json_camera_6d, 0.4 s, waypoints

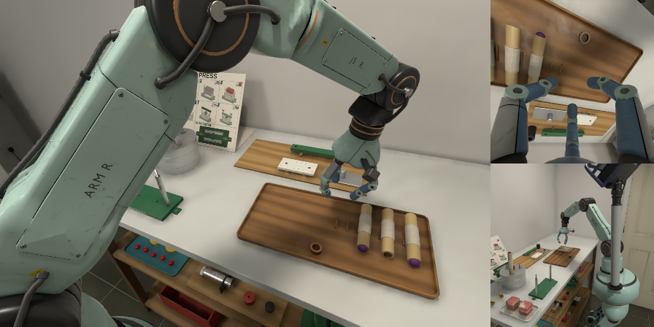R 220 56 596, -9 78 62, -83 -41 39, 53, tips 0 -34 147, 30 17 147, -29 17 147. Base. Camera 553, -9 -81 -58
{"arm": {"position": [0.220, 0.056, 0.596], "rotation": [-0.556, 0.474, -0.682, -0.826, -0.405, 0.392], "gripper": 0.053, "thumb": [0.000, -0.034, 0.147], "index": [0.030, 0.017, 0.147], "middle": [-0.029, 0.017, 0.147]}, "base": [0.000, 0.000, 0.000]}

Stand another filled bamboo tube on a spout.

{"arm": {"position": [0.278, 0.111, 0.592], "rotation": [-0.421, 0.617, -0.665, -0.902, -0.208, 0.378], "gripper": 0.052, "thumb": [0.000, -0.034, 0.147], "index": [0.030, 0.017, 0.147], "middle": [-0.030, 0.017, 0.147]}, "base": [0.000, 0.000, 0.000]}
